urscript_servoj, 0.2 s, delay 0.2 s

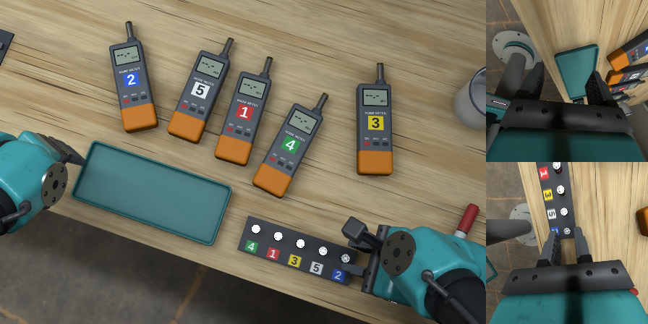R joints -7 31 114 18 30 -88, 547 -154 66, 9 49 -87, 98 -19 0, 25. L joints 1 30 105 -15 39 66, 613 302 89, 10 -18 -98, 82 -54 19, 71. Camera 491 11 920, 21 2 -98, 11 -99 0
servoj([-0.1200, 0.5428, 1.9871, 0.3058, 0.5180, -1.5297]) # right
rq_move(187) # right
servoj([0.0131, 0.5320, 1.8317, -0.2618, 0.6879, 1.1450]) # left
rq_move(62) # left

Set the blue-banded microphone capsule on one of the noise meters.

servoj([-0.1194, 0.5423, 1.9874, 0.3073, 0.5176, -1.5290]) # right
servoj([-0.0725, 0.5723, 1.7990, -0.6363, 0.6518, 1.2351]) # left
